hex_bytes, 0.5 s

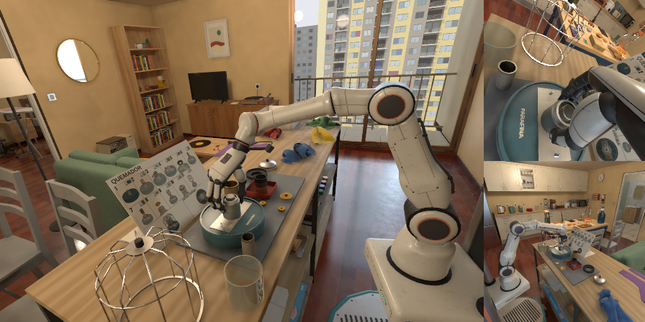R -83 483 735, 0 100 0, -84 0 -55, 58, tips 22 24 177, 34 102 178, 9 103 178, -14 61 80, -31 59 72. Camera 1426, -3 40 92, 100 8 0

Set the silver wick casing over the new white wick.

80E8077F98008008008807F370581A80F87981480089881D800800800800800800
